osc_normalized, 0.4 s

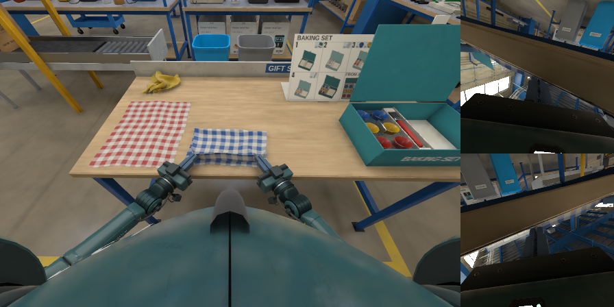R 484 -106 37, 89 46 -4, -46 89 0, 3. L 492 138 33, 84 -53 -5, 53 85 -1, 2. Base. Head 0 52. Camera 105 0 545, 62 0 -78, 0 -100 0

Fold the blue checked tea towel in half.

[0.000, 0.003, -0.003, 0.001, -0.005, 0.000, 0.86, 0.000, 0.002, 0.002, 0.002, -0.002, 0.006, 0.68, 0.000, 0.000, 0.000, 0.000, 0.000]
